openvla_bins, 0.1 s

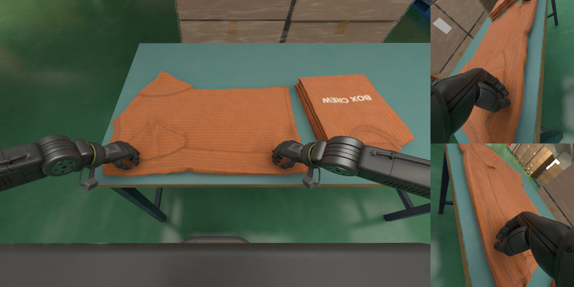R 202 64 584, 0 53 85, -64 -65 41, 6, tips 12 30 104, 18 48 105, 3 49 105, -11 50 102, -23 51 92. L -260 67 582, 0 53 85, -70 60 -37, 6, tips 13 -30 104, 18 -48 105, 4 -49 105, -11 -49 102, -23 -51 92. Base. Head 0 58. Camera 545, 0 -53 -85

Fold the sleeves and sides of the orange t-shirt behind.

128 128 128 128 128 128 23 128 128 128 128 128 128 128 128 128 128 128 128 128 128 128 128 128 128 128 128 128 23 128 128 128 128 127 128 128 128 128 128 128 128 128 128 128 128 128 128 128 128
